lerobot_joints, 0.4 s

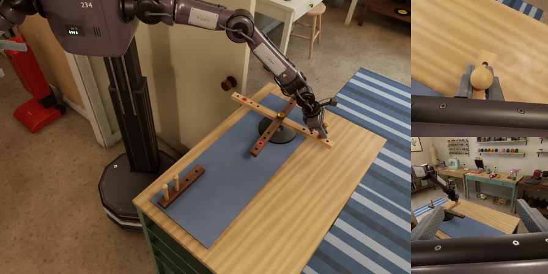R joints 44 44 -13 113 -65 36 -115, 444 -57 591, -3 100 -7, 100 3 6, 110. L joints 1 84 -79 40 -4 9 -18, 135 897 102, 9 56 -83, 98 -20 -2, 15. Torso joints 912. Base. Camera 1090 529 1087, -66 -8 -74, -12 99 0
{"right_j1.pos": 43.7, "right_j2.pos": 44.2, "right_j3.pos": -12.7, "right_j4.pos": 112.9, "right_j5.pos": -64.7, "right_j6.pos": 35.8, "right_j7.pos": -115.0, "right_grip.pos": 100, "left_j1.pos": 0.6, "left_j2.pos": 83.6, "left_j3.pos": -79.0, "left_j4.pos": 40.3, "left_j5.pos": -3.7, "left_j6.pos": 9.4, "left_j7.pos": -18.1, "left_grip.pos": 13, "t1.pos": 911.6, "forward.pos": 0.0, "left.pos": 0.0, "turn_left.pos": 0.0}

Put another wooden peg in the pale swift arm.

{"right_j1.pos": 44.0, "right_j2.pos": 44.0, "right_j3.pos": -12.9, "right_j4.pos": 112.8, "right_j5.pos": -64.7, "right_j6.pos": 35.6, "right_j7.pos": -114.9, "right_grip.pos": 100, "left_j1.pos": 0.2, "left_j2.pos": 83.6, "left_j3.pos": -78.9, "left_j4.pos": 40.9, "left_j5.pos": -3.1, "left_j6.pos": 8.7, "left_j7.pos": -17.6, "left_grip.pos": 0, "t1.pos": 911.1, "forward.pos": -0.1, "left.pos": 0.1, "turn_left.pos": 0.0}
